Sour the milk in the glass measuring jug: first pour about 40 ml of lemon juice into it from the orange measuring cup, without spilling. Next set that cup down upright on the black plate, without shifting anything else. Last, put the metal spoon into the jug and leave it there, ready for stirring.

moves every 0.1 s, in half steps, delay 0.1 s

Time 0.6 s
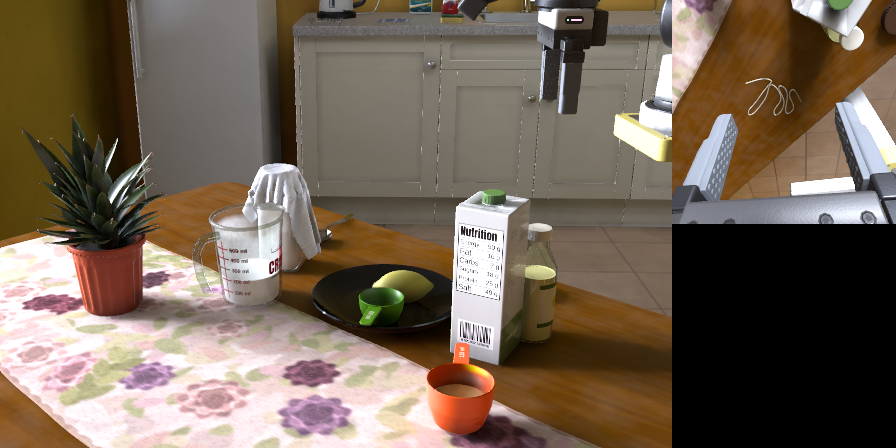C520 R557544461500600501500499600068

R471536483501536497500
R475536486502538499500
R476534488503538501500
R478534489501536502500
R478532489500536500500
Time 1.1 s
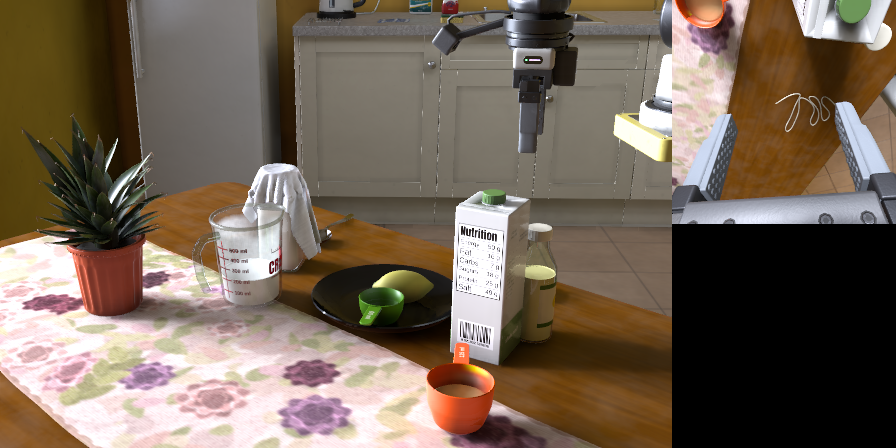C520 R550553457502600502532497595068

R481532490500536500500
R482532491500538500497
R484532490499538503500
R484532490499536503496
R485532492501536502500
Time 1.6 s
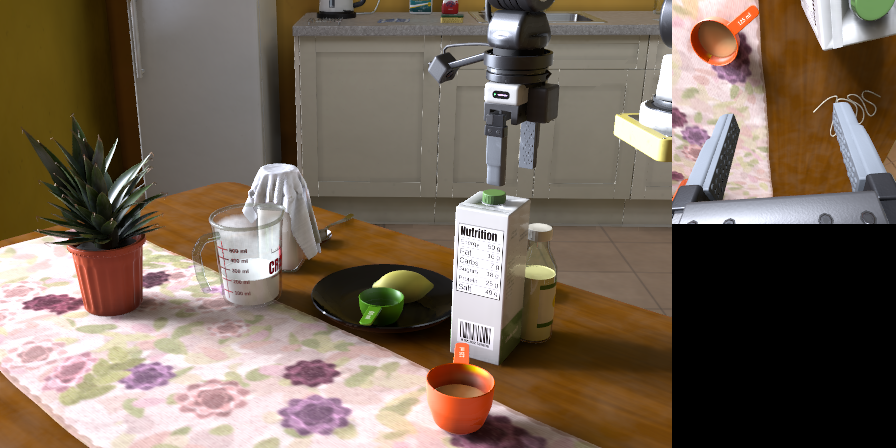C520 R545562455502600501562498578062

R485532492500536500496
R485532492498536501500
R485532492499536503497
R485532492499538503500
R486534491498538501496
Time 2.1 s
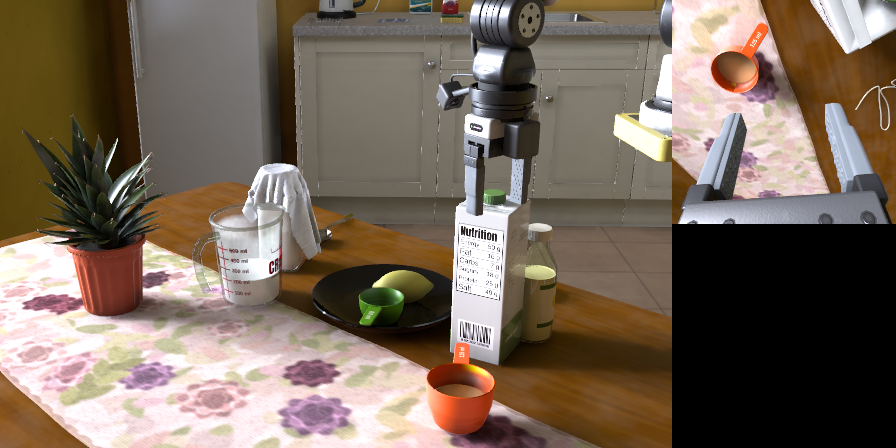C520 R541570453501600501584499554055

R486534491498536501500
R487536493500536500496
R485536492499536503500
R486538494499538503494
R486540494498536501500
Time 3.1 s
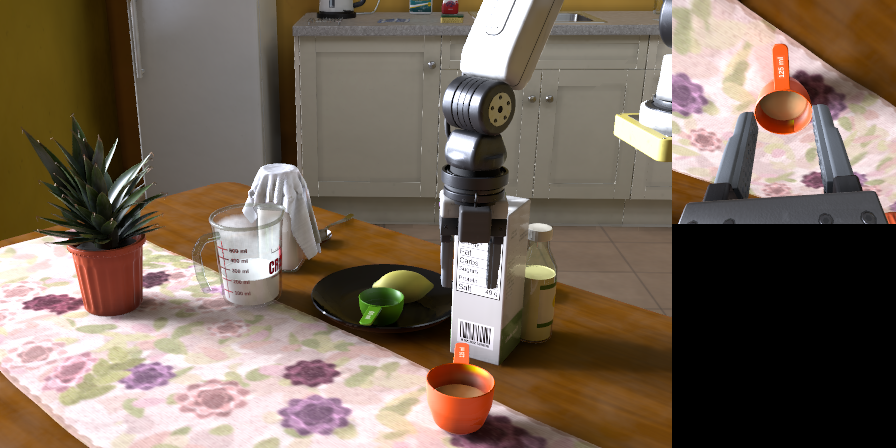C520 R534592449499600500600500491038

R496542497499510498500
R497534499
R500522500500500500500
R500510500
hold
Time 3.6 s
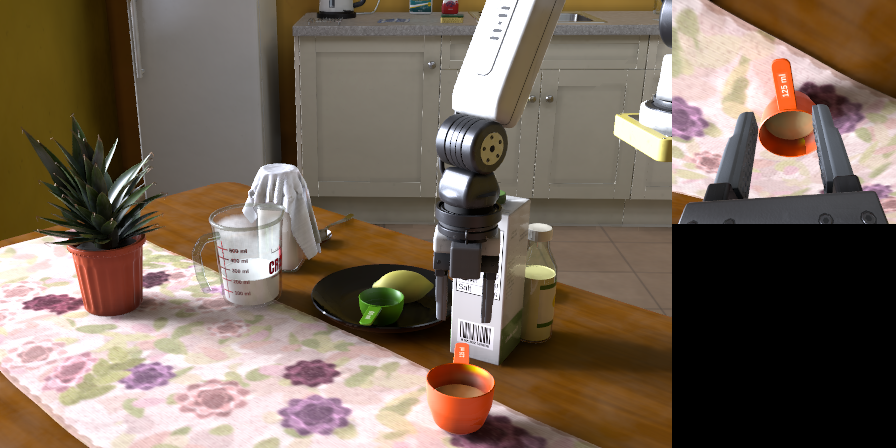C520 R533601448500600500599500484038

R500500500
hold
R500502500
R500514500
R500528500
R501542502
R500548500
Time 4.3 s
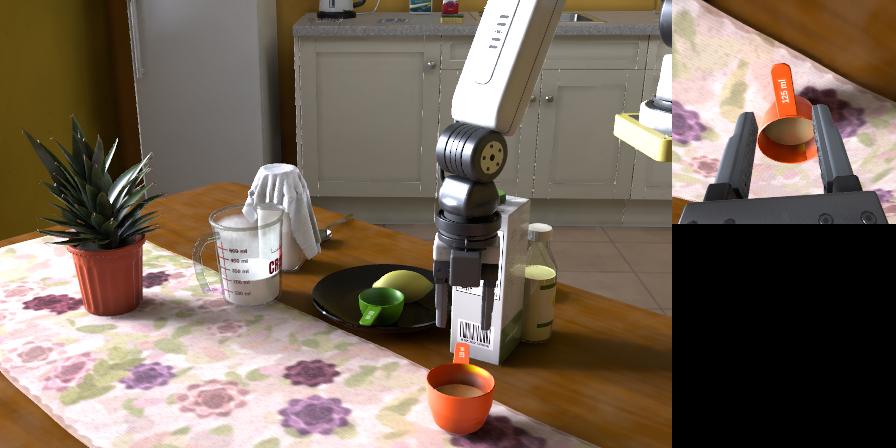C520 R533604448500600500599500484038

R500544500
R500534500
R500522500
R500514500
hold
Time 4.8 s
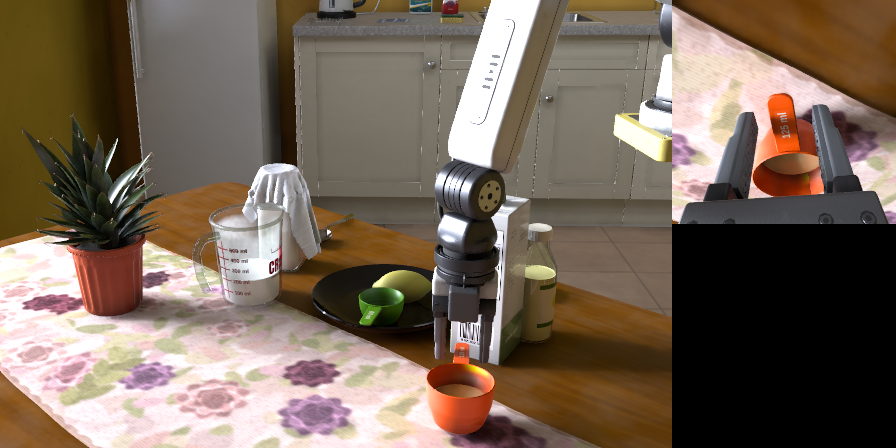C520 R533613448500600500599500484038

R500502500
R500500500500500500462
hold
hold
hold
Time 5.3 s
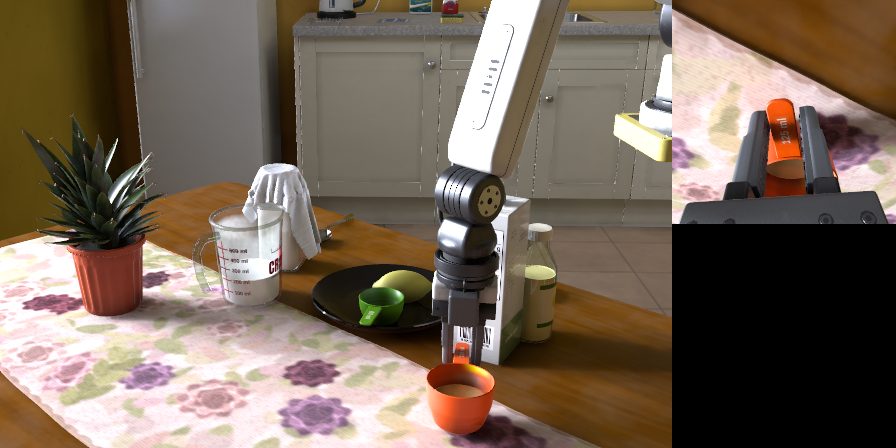C520 R533614448500600500599500484016

hold
R500496500
R500492500
R500482500
R500470500
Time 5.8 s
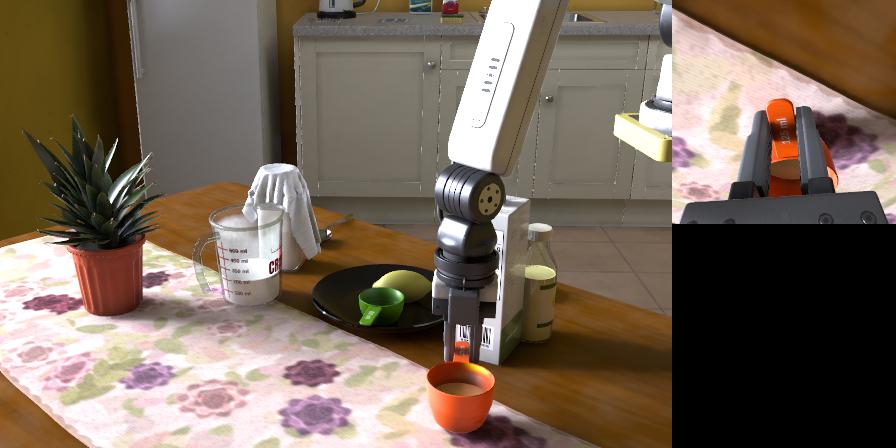C520 R533614449500600500599500484016

R500462500
R500458500
R500464500
R500476500
R500486500
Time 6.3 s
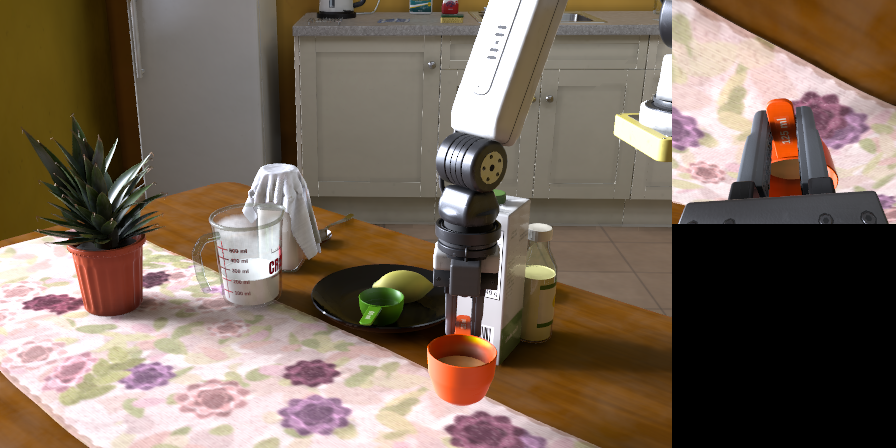C520 R533605449500600500599500484016

hold
hold
hold
R499492498
R497482499
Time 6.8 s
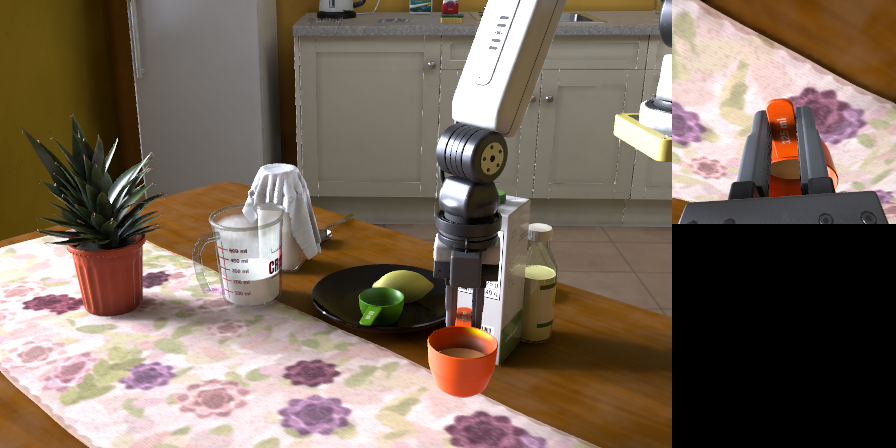C520 R533603449500600500599500484016

R488474504
R476470510
R457470518
R437472526
R423474538
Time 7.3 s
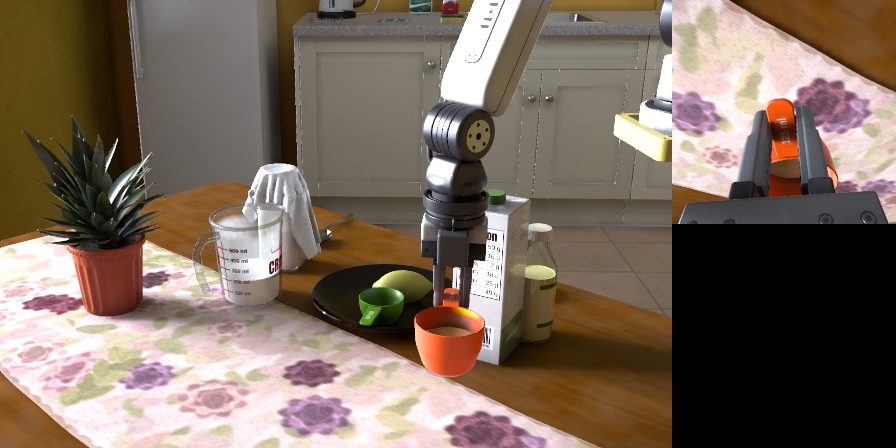C520 R528597450500600500599500484016

R414474547
R413472554500502500500
R415470557
R419468565
R423466569
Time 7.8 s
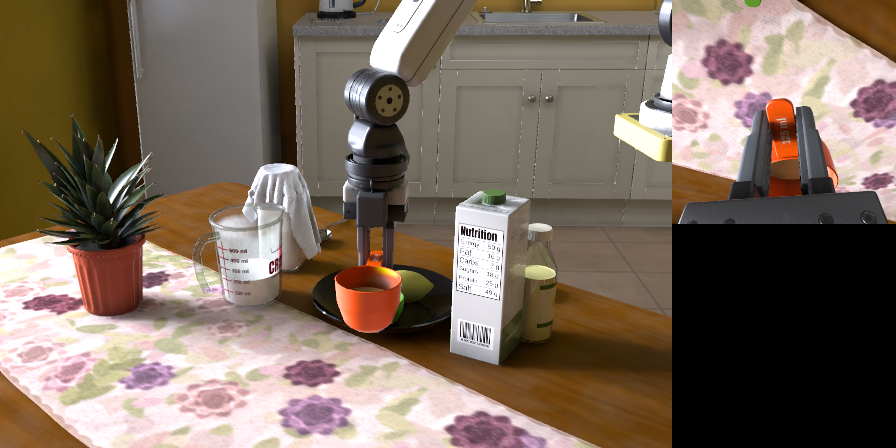C520 R507590462501600500599499483016

R429464572
R433464575
R435464579499502503500
R436466580
R439468583502502499500
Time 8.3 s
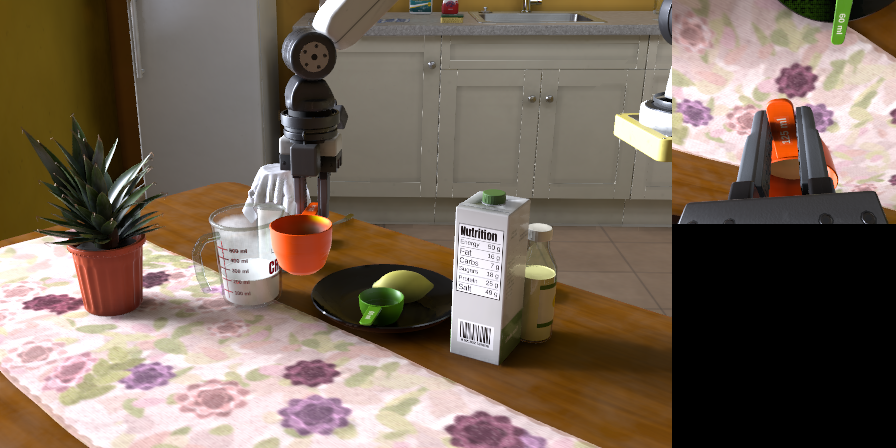C520 R488581482500600500598500483016

R444470588504500500500
R450470591510500502500
R455470595514500502500
R460474597521502501500
R466478599524502503500
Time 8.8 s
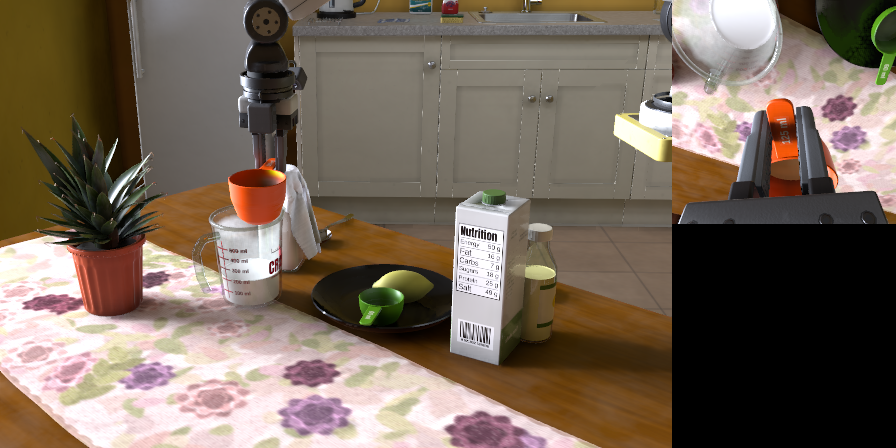C520 R474572505500600506598502482016

R475488592526500502500
R482494579523500501500
R489504557521500501500
R493510539517500502500
R498514521513500503500
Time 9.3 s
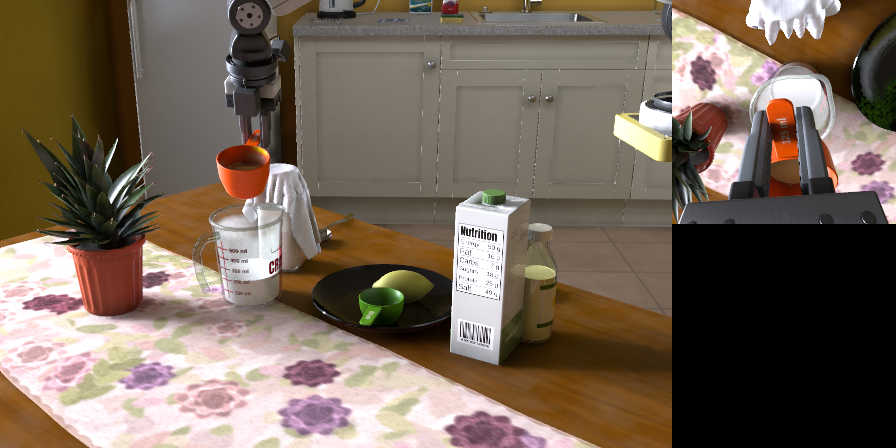C520 R468570526498596526598507482016

R499514507507500501500
R500508500
hold
hold
hold
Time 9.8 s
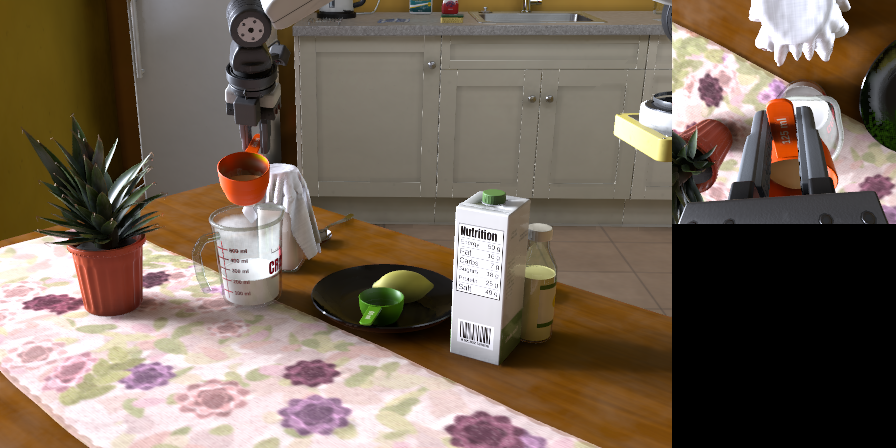C520 R467572529497594533598509483016

hold
hold
hold
hold
hold
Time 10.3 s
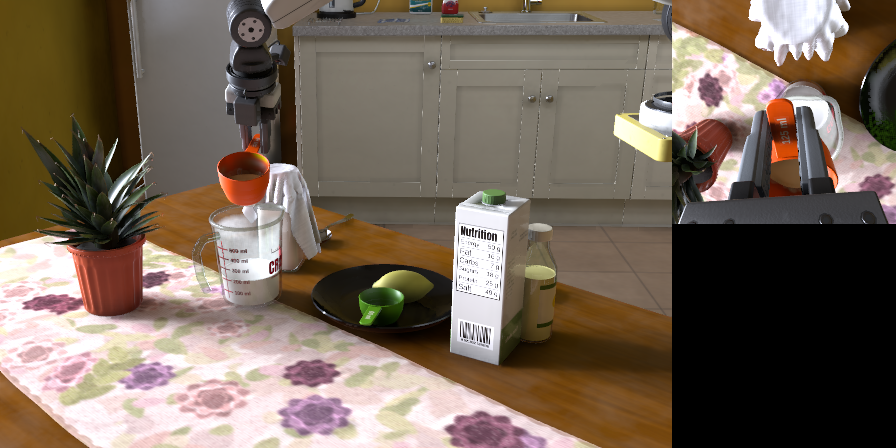C520 R467572529497595533598509483016

hold
R500502500
R499508498503500501500
R499516498505500502500
R501528497509500500500
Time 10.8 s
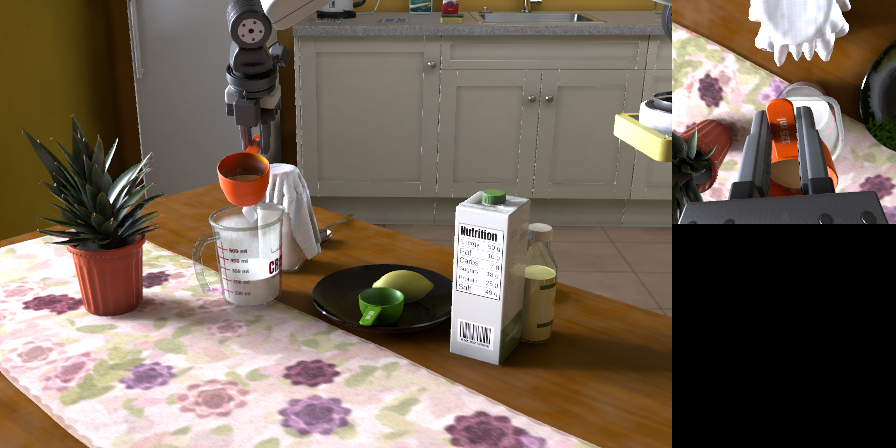C520 R467573529497594533598509483016

R501540497513500500500
R500544496516500501500
R499542494517500502500
R499532494517500502500
R501520493519500502500
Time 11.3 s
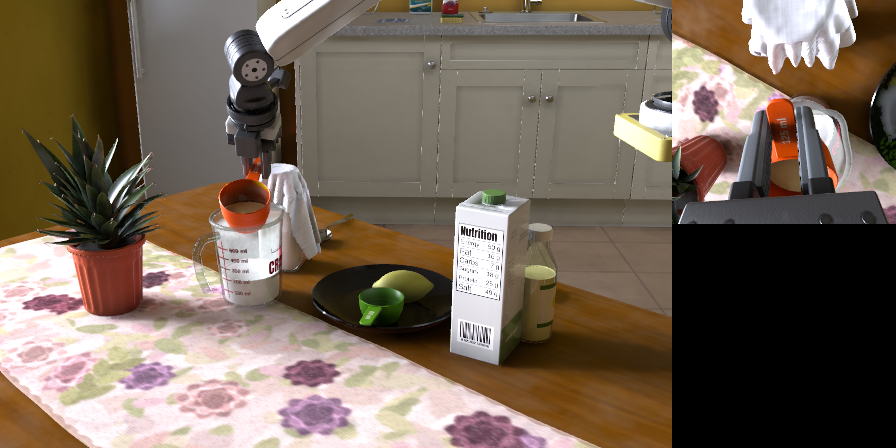C520 R467582528497590544598512484016

R502504490521500502500
R502490490523500501500
R502484490523500501500
R500482491523500501500
R501484488523500501500
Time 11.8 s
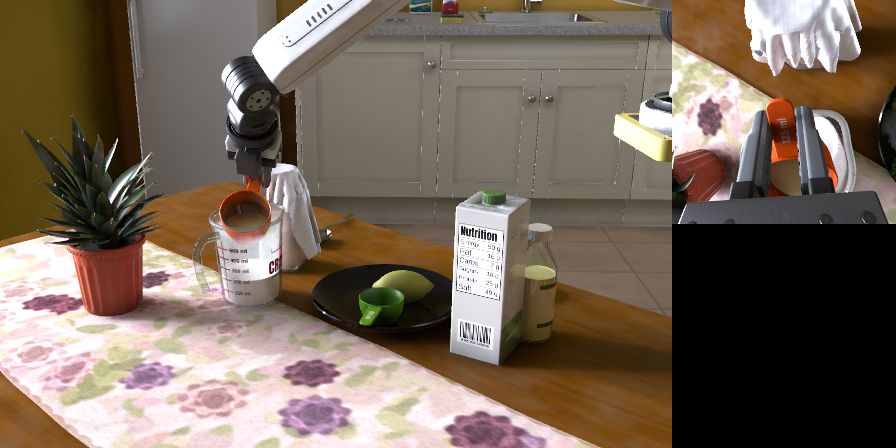C520 R468583526495579561598516487016

R501484488523500501500
R501484488523500501500
R501484488523500501500
R501486488523500501500
R501486488523500501500
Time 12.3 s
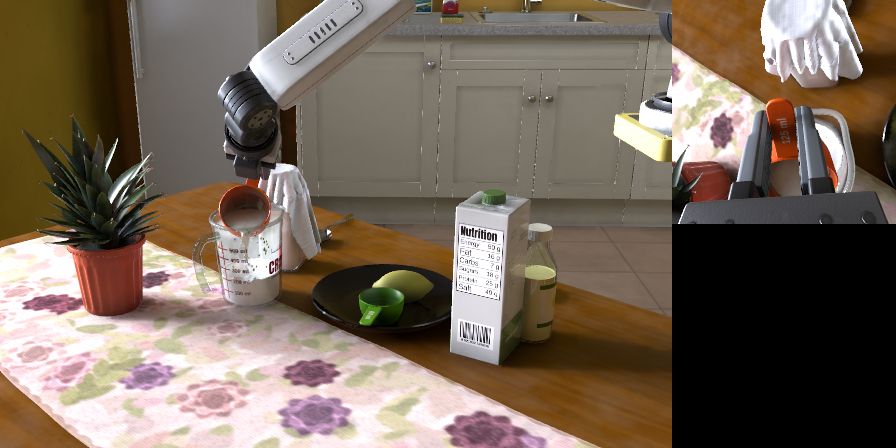C520 R468579523494564576597520491016

R501488488519500502500
R502492490513500500500
R500494496507500501500
hold
hold
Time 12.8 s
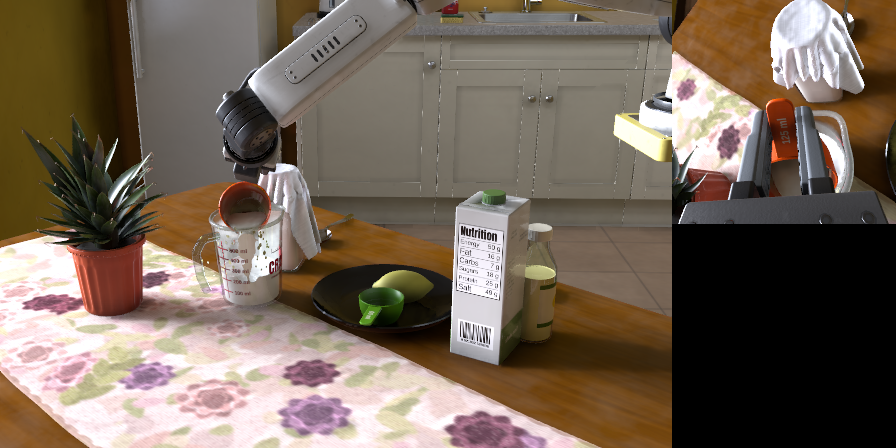C520 R468576521493552585597522494016

hold
hold
hold
hold
hold
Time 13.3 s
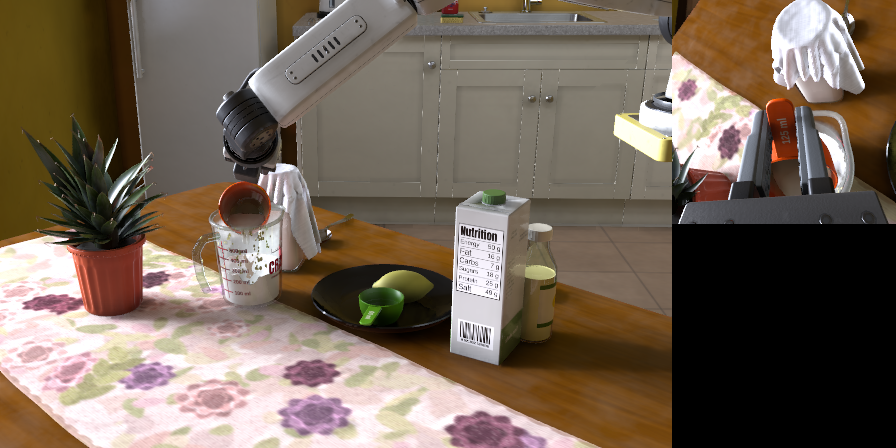C520 R468576521493552585597523494016

R500504504495500498500
R499508507488500499500
R499512512479500499500
R499514516470500499500
R498516519465500498500
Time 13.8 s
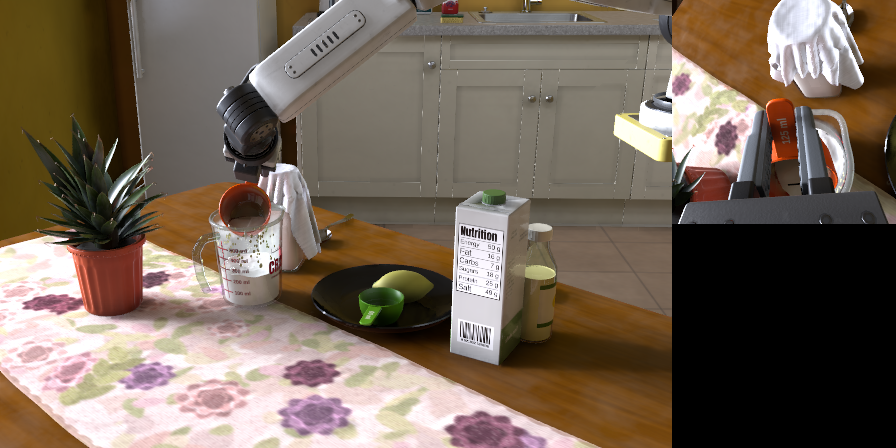C520 R468578522494559581597521492016

R498512517465500498500
R498506514465500498500
R498500514465500498500
R498494514465500498500
R497488513465500498500
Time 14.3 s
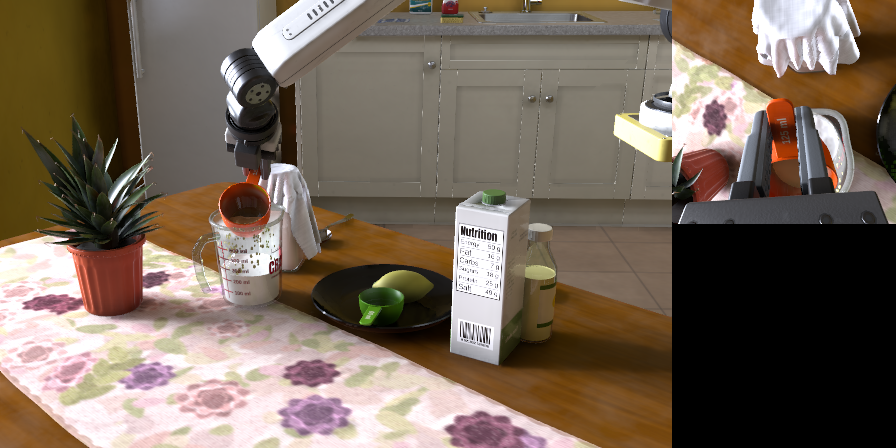C520 R467581526495581558598516486016

R499486512465500498500
R501486511465500498500
R500484509467500497500
R501484506467500497500
R500486504474500498500
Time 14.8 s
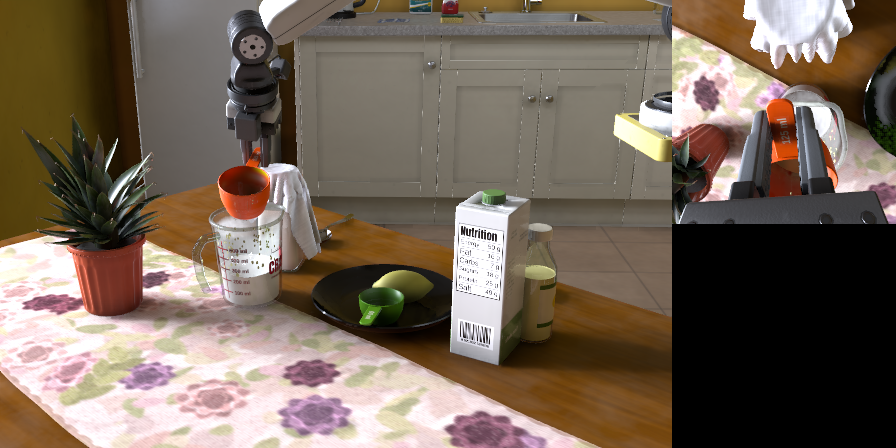C520 R467577529497595531598508483016

R499490503482500500500
R500496500491500500500
hold
R500500500
hold
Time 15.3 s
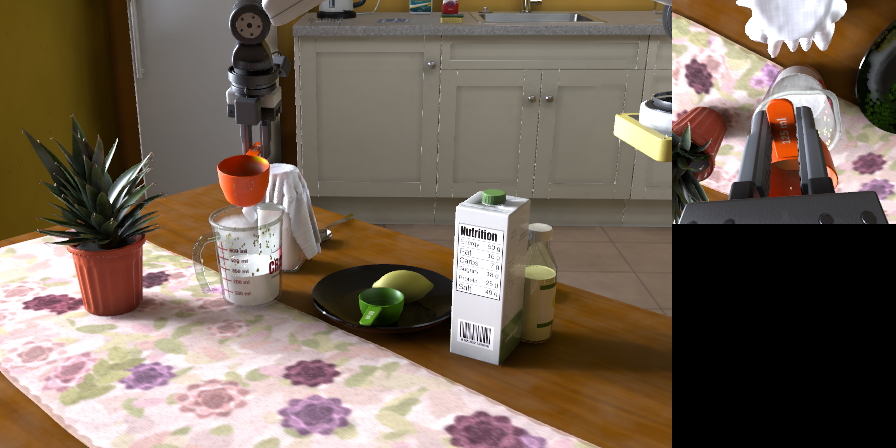C520 R467575530498599517598505482016

hold
hold
hold
R502492499
R508482498
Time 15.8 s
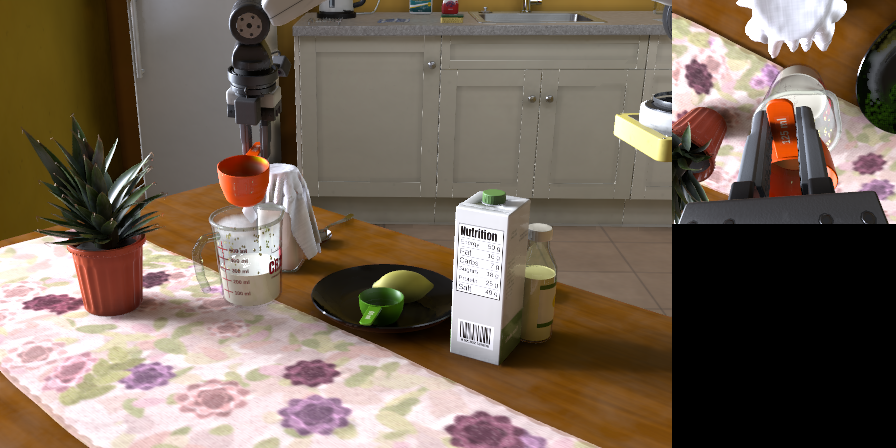C520 R467575530498599517598505482016

R525478496497500499500
R547480491496502500500
R572488487495504498500
R588500484493504499500
R595520483490504498500
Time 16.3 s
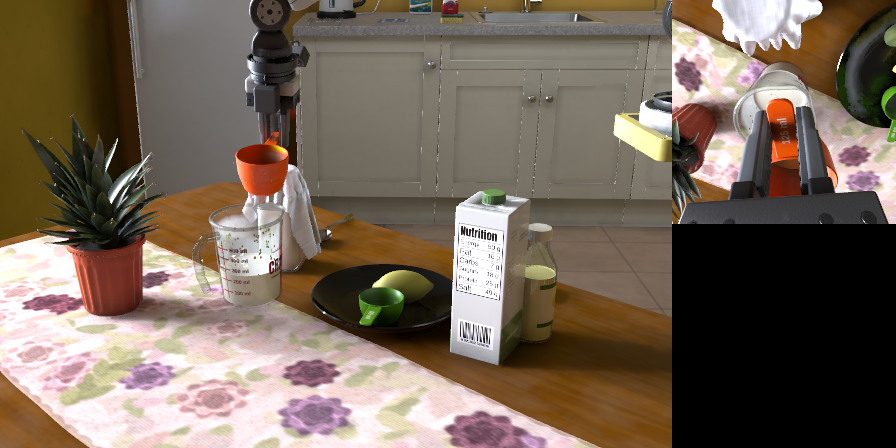C520 R476571528499599515598504480016

R593540484488506499500
R580564486488506499500
R565582487488506499500
R551594489488506499500
R539598493491504500500
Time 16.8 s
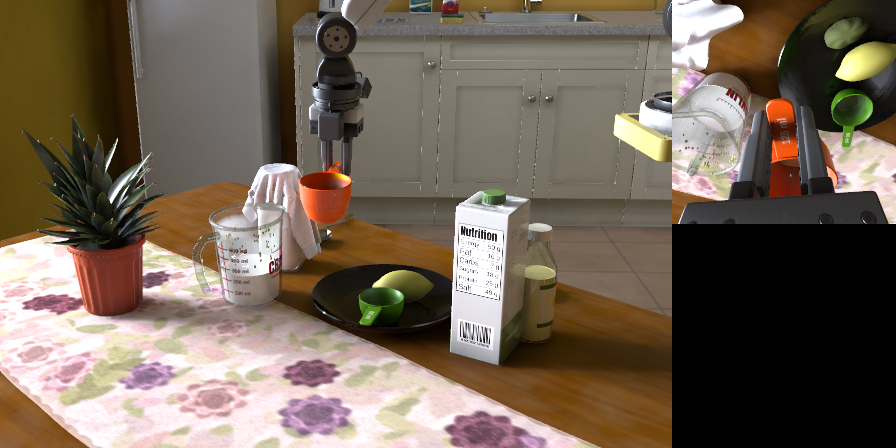C520 R498583524500600505597502476016

R525594496493504499500
R513584495496502500500
R505568497
R500550500
R498536501
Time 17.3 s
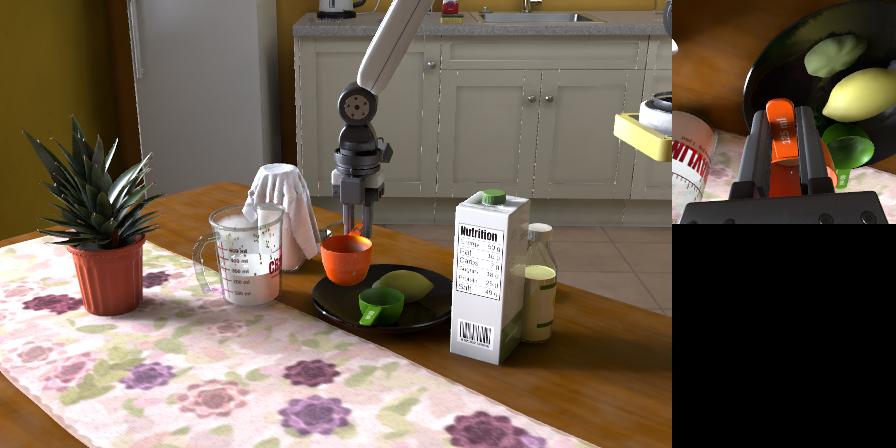C520 R504606523500600500596500473016

R500526500
R500518500
R500512500
R500508500
R500506500
